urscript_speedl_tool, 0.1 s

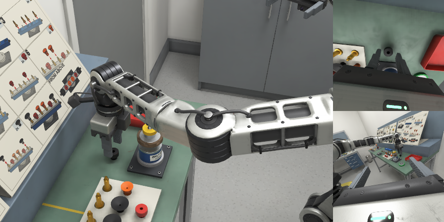R 340 546 1092, -70 7 -71, -70 6 71, 110. L -126 763 768, -2 100 1, 36 0 93, 42. Base. Camera 807, 1 65 76, 100 -1 0

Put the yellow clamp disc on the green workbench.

speedl(in_tool([0.000, 0.000, 0.000, 0.00, 0.00, 0.00]), a=5) # right
rq_move(0) # right
speedl(in_tool([-0.031, 0.019, -0.168, -0.02, 0.48, 0.06]), a=5) # left
rq_move(121) # left
set_base([0.000, 0.000, 0.00])
